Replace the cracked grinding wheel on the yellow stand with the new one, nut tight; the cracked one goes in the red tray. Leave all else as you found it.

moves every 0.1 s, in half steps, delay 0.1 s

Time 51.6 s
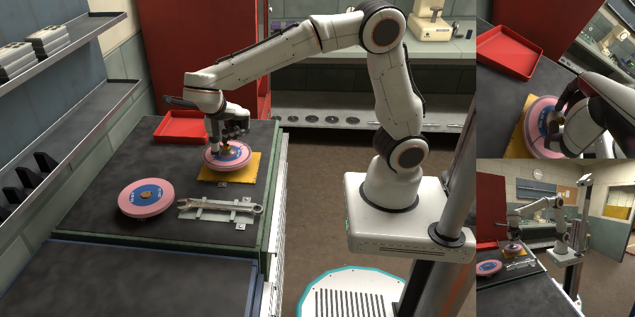C535 R482652478500600500533500594011t525543655i525589656m508561605r486557594l469556585e576558456

R542498480i500501500
R528500465
R512498476t499504499
R504500493t500501500
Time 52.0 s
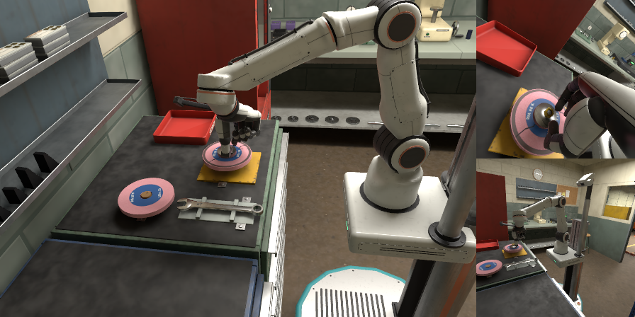C535 R488651473499600501533500594011t524543655i525590656m508561605r486557594l469556585e581557455

hold
Rt500499500
R500498500
R484498488
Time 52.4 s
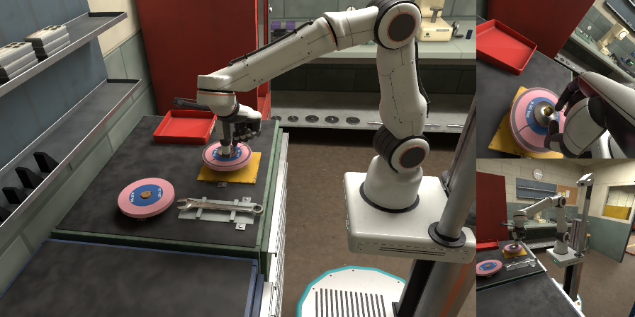C535 R488651473500600500534500594011t524543655i525590656m508561605r486557594l469556585e581557455

R466498480
R458498497
R460498521
R477500537i502490497
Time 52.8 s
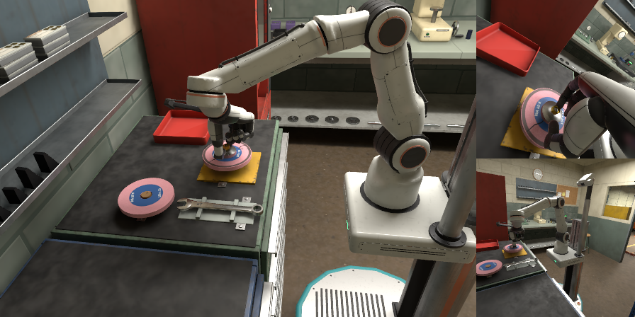C535 R481651473500600500534500594014t524543655i524596658m508561605r486557594l469556585e574559455

R505500542i501491497
R535498528i500497499
R547498506i499500500
R540498481
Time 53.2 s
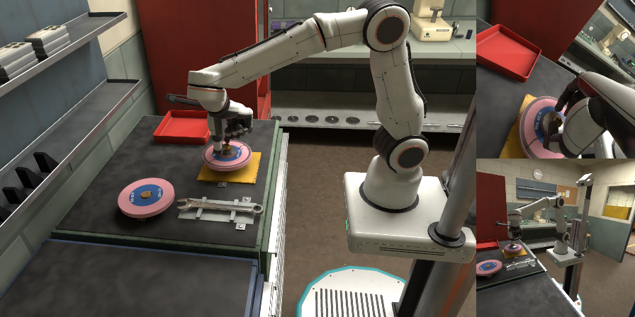C535 R485651478500600500533501594015t527539656i525589656m508561605r486557594l469556585e578557456

R525500464t497505498
R496498462t499504499
R472498473t500501500
R458500497
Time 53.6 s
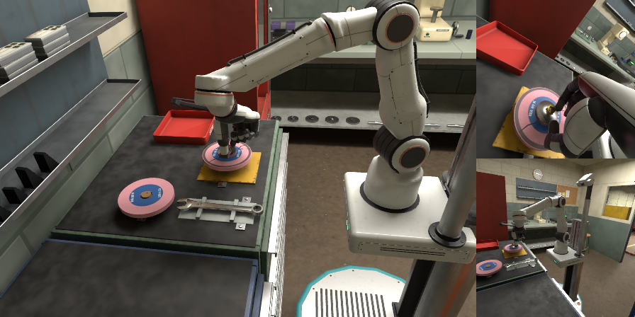C535 R485651471500600501534499594012t524544654i524594657m508561605r486557594l469556585e577558454

R458500522i501496499
R475500538i502491497
R505500540i501492497
R535498528i500498499
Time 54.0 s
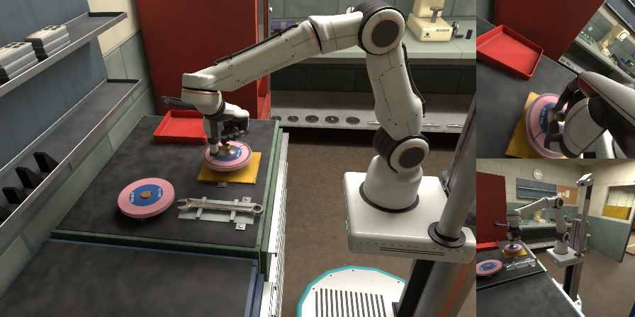C535 R481651477500600500534500594011t524543655i525590656m508561605r486557594l469556585e574559456

R547498506
R540498481i500501501
R525500464
R494498462t499504499
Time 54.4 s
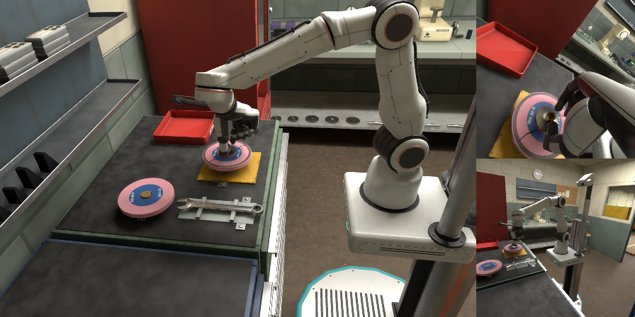C535 R488651474499600500533500594012t524543655i525590657m508561605r486557594l469556585e580557455

R470498473t500501500
R460500498
R458498522t500499500
R477500537i501490497
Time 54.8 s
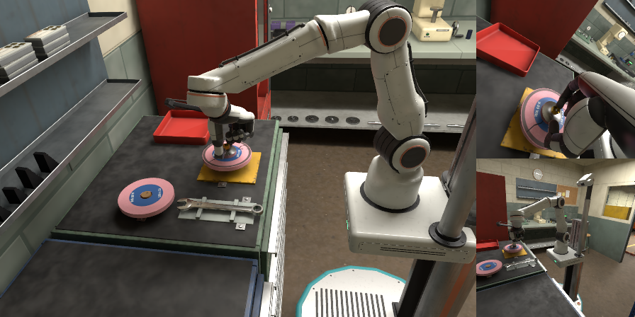C535 R481651473500600501534500594013t524544655i524596659m508561605r486557594l469556585e574559455

R505500540i501491497
R533498528i500497499
R547496506i500500499
R540498481i500501500
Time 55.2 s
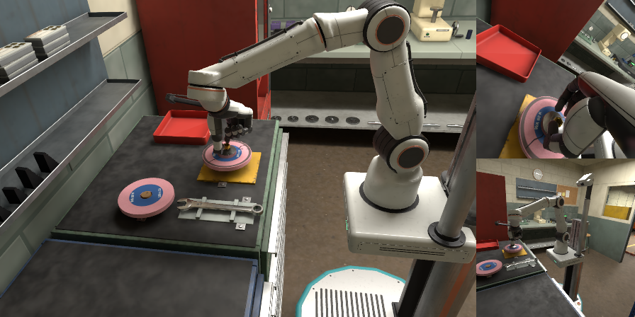C535 R485651478500600500533500594015t527539656i525589656m508561605r486557594l469556585e579557456

R527500463t498505498
R494498462t499504499
R470500473t500501500
R460500498
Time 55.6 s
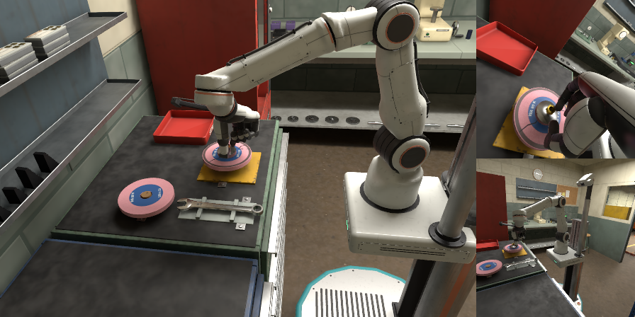C535 R485651471500600501534499594012t524544654i524594657m508561605r486557594l469556585e577558454

R458500522
R475500538i501491497
R505500540i501491497
R533498528i500497499
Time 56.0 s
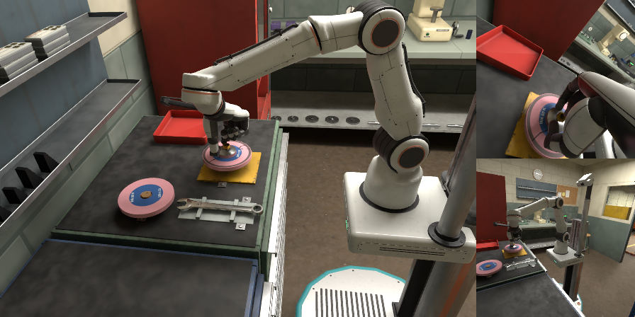C535 R481651477500600500534500594011t524543655i525590656m508561605r486557594l469556585e574559456

R548498508i500500501
R540498481i500501501
R530500467
R512498476t499504499
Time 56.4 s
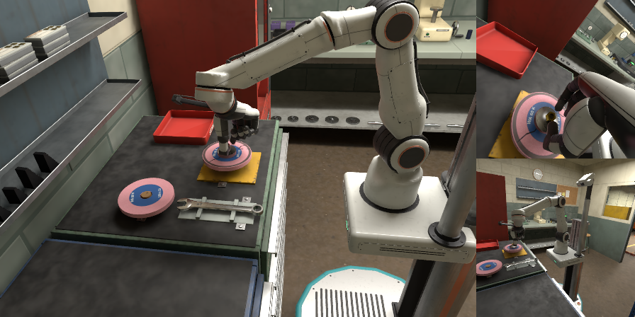C535 R488651474499600500533500594012t524543655i525590657m508561605r486557594l469556585e581557456

R506498490t500501500
hold
Rt500499500
R498500499
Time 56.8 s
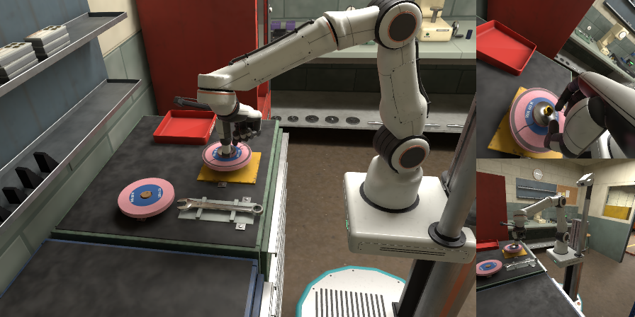C535 R488651473500600500534500594011t524544655i525590657m508561605r486557594l469556585e581557455

R482500488
R468498482
R460498498
R458498522
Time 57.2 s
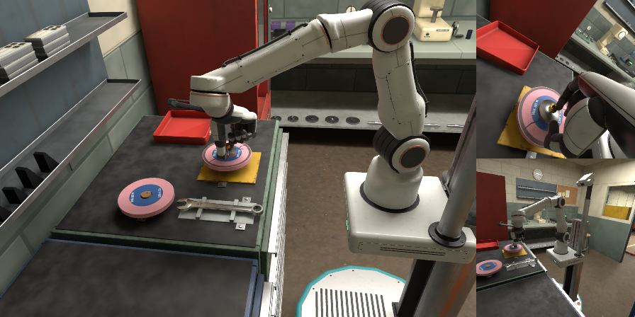C535 R483651471500600501534499594015t524543655i523598659m508561605r486557594l469556585e575558454

R475500538i502490497
R507500540i501491497
R535498528i500497499
R548496508i499500500
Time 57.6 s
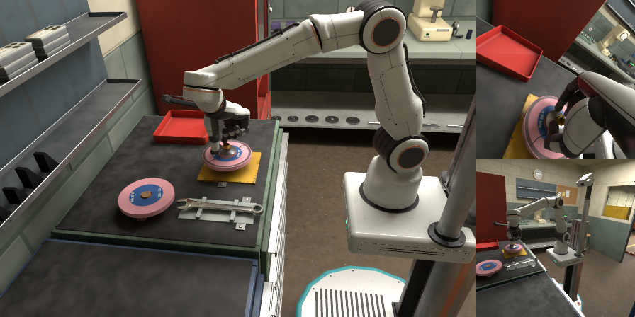C535 R483651478500600500533500594011t525542655i525589656m508561605r486557594l469556585e576558456

R540498481i500501500
R527500463t497505498i500501500
R496498462t499504499
R469498471t500501500
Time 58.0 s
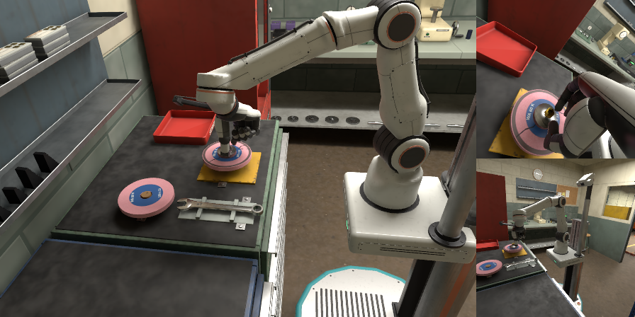C535 R487650472499600501533500594011t524543654i525590657m508561605r486557594l469556585e580557455

R458500497
R458500522
R475502538i501490497
R507500540i501491497
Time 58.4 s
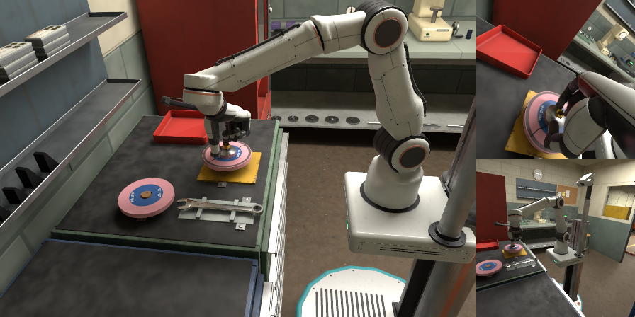C535 R480651475500600500534500594011t524543655i524591657m508561605r486557594l469556585e573559455

R535496530i500497499
R548496508i500500501
R540498481i500501501
R526500466
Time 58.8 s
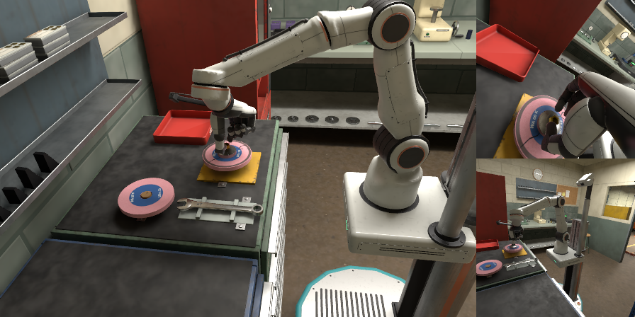C535 R487651476500600500533500594013t525541655i525590657m508561605r486557594l469556585e580557456

R497498480t499504499
R476500502t500501500
R478502510
Rt500499500
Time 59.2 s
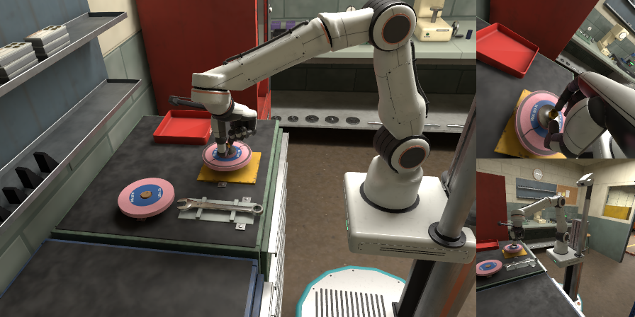C535 R484651475500600500534500594010t524544655i525590657m508561605r486557594l469556585e577558455

hold
hold
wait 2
R502496499
R504496499
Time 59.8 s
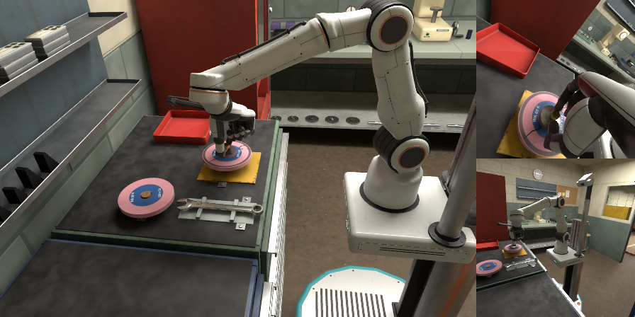C535 R484651474500600500533500594011t524543655i525590657m508561605r486557594l469556585e577558455

hold
hold
hold
R501498502
R499498502500502500500
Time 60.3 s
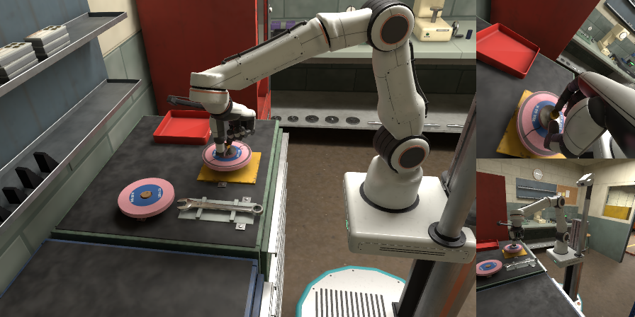C535 R484650474500600500533500594011t524543655i525590657m508561605r486557594l469556585e577558455

R501500502500508500500
R502500501500520500500
R502500499498552501500
R500500500498586501500
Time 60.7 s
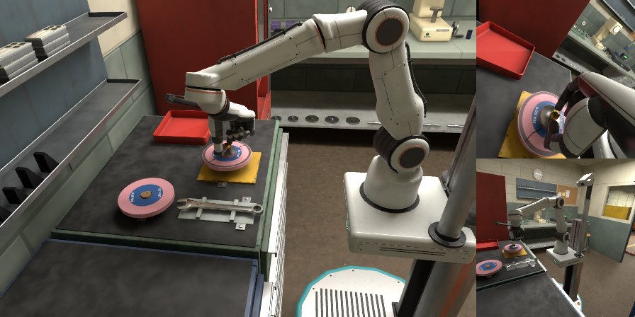C535 R484650474499600500552500585011t524543655i525590657m508561605r486557594l469556585e572560455

R498500501498600499500
R498502501498604499500
R498502501498604499500
R498500501496602499500
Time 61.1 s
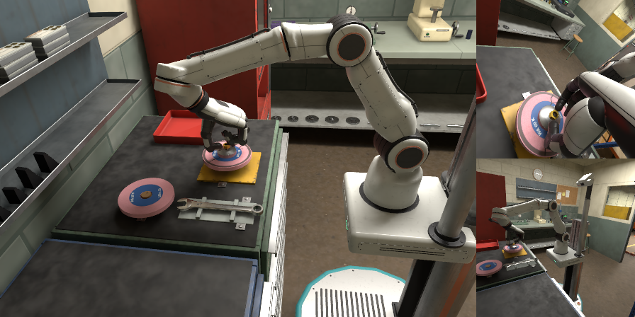C535 R483650474500600501597500524011t524543655i525590657m508561605r486557594l469556585e555569460

R501500502496600499500
R501498504496592501500
R501498504498588501500
R503496503496584501500
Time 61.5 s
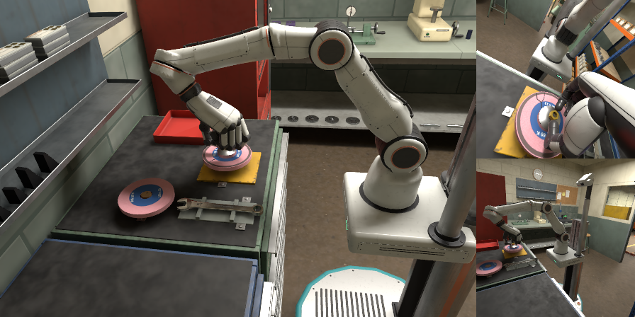C535 R482651474501600502589500454011t524543655i525590657m508561605r486557594l469556585e552571468

R501498502497574503500
R502496501497540503500
R502496501
hold
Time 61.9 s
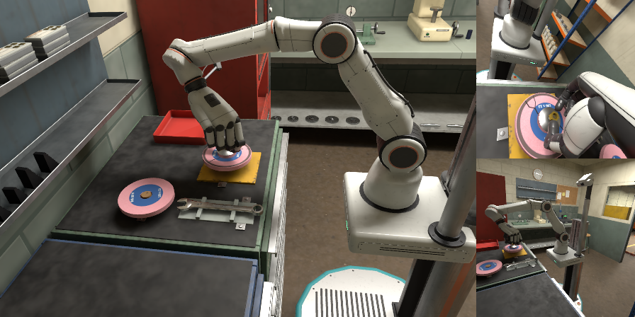C535 R482651474501600500567500426011t524543655i525590657m508561605r486557594l469556585e555570471

hold
Rt500504500i500495499
R502498501501498502500t500505500i500494499
R502498501501496502500
Rt500498500i500495500
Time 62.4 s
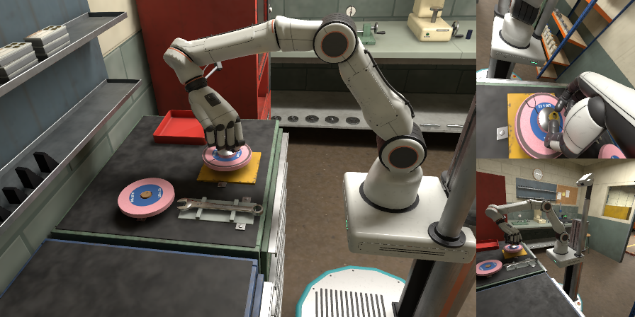C535 R482650474500600500568500427006t524546655i525586657m508561605r486557594l469556585e556569471

R504500499500498500500i500495500
R504500499500492500500i500495500
R502498499500464500500t500502499i500499499
R502498499502432499500t501505498i501497497m500501497r500500497l501500497
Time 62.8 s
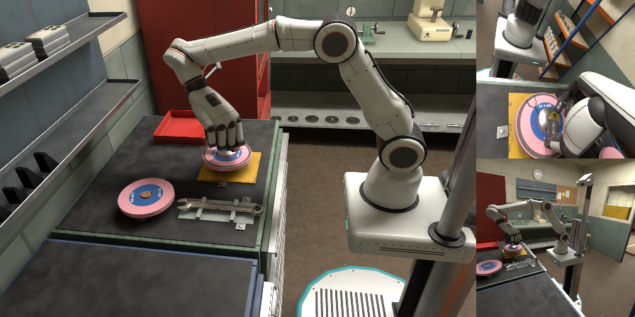C535 R483650474499600500573500432006t524544655i525583657m508561605r486557594l469556585e554570470

R504500499502416499500t501508497i501494496m501500495r500500496l501501496
R504500499502412499500r500500496
R504500501503406497500t500506498i501492497m500500495r500500496l501501496
R504500501505400496500t500505499m500500495r500500496
